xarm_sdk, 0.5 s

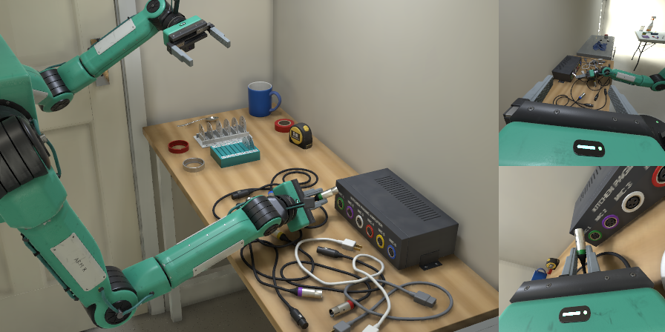R 774 -123 62, 94 28 -20, 6 -69 -72, 18. L 654 227 347, 22 -94 -27, -97 -18 -19, 110. Camera -27 -1276 918, 41 77 -48, 88 -47 -1
right.set_servo_cartesian([774.1, -123.1, 61.8, -105.4, -41.6, -62.9])
right.set_gripper_position(135)
left.set_servo_cartesian([653.6, 227.5, 347.1, -145.3, -70.5, -112.7])
left.set_gripper_position(850)

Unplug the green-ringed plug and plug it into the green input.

right.set_servo_cartesian([771.9, -131.2, 46.8, -120.2, -32.7, -44.5])
right.set_gripper_position(1)
left.set_servo_cartesian([653.6, 227.7, 347.1, -145.2, -70.5, -112.8])
